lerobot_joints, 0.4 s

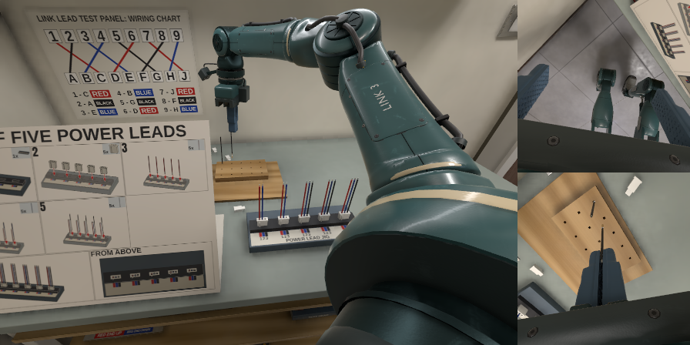R joints -57 143 40 51 129 -86 -31, 575 -405 149, 0 3 -100, 54 -84 -2, 1. L joints 140 38 -120 85 -53 98 -141, 461 233 269, 0 0 -100, 0 -100 0, 110. Torso joints 260. Base. Head -43 35. Camera 94 -60 404, 60 -55 -58, -68 -73 0
{"right_j1.pos": -57.0, "right_j2.pos": 143.5, "right_j3.pos": 40.1, "right_j4.pos": 50.9, "right_j5.pos": 129.4, "right_j6.pos": -86.4, "right_j7.pos": -31.1, "right_grip.pos": 1, "left_j1.pos": 139.9, "left_j2.pos": 38.2, "left_j3.pos": -119.8, "left_j4.pos": 85.0, "left_j5.pos": -53.3, "left_j6.pos": 98.2, "left_j7.pos": -140.7, "left_grip.pos": 100, "t1.pos": 259.5, "forward.pos": 0.0, "left.pos": 0.0, "turn_left.pos": 0.0, "pan.pos": -42.7, "tilt.pos": 35.1}

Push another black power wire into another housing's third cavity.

{"right_j1.pos": -39.5, "right_j2.pos": 132.1, "right_j3.pos": 35.9, "right_j4.pos": 80.2, "right_j5.pos": 124.0, "right_j6.pos": -84.7, "right_j7.pos": -17.5, "right_grip.pos": 0, "left_j1.pos": 139.9, "left_j2.pos": 38.2, "left_j3.pos": -119.8, "left_j4.pos": 85.0, "left_j5.pos": -53.3, "left_j6.pos": 98.2, "left_j7.pos": -140.8, "left_grip.pos": 100, "t1.pos": 259.5, "forward.pos": 0.0, "left.pos": 0.0, "turn_left.pos": 0.0, "pan.pos": -42.7, "tilt.pos": 35.1}
